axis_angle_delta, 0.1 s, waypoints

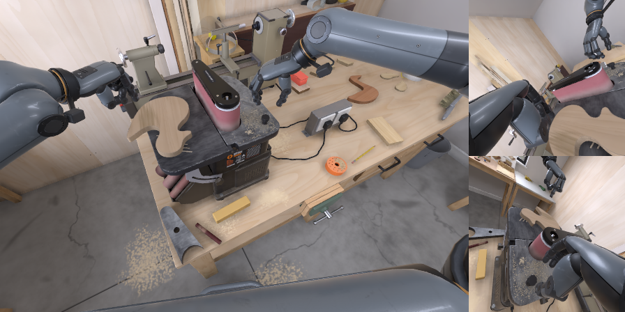R 585 -163 1185, 0 1 -100, 35 94 1, 42, tips 16 17 124, 26 75 125, 6 76 124, -15 77 121. L 584 199 1231, 34 -24 -91, -74 53 -42, 0, tips 23 -44 81, 24 -48 124, 6 -44 75, -13 -40 67. Base. Head -7 54. Camera 122 -8 1581, 58 -7 -81, -12 -99 0

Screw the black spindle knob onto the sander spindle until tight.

right position: 0.1 -0.1 -0.2; rotation: -0.14 0.04 -0.99 0.4; gripper: 4.2; thumb: 0.0 0.0 0.0; index: 0.0 0.0 0.0; middle: 0.0 0.0 0.0; ring: 0.0 0.0 0.0
left position: 0.1 0.0 0.0; rotation: 0.89 0.45 -0.06 0.2; thumb: 0.0 0.0 0.0; index: 0.0 0.2 -0.1; middle: 0.0 0.0 0.1; ring: 0.0 0.0 0.1
base: 0.0 0.0 0.0
head: 0.1 0.0
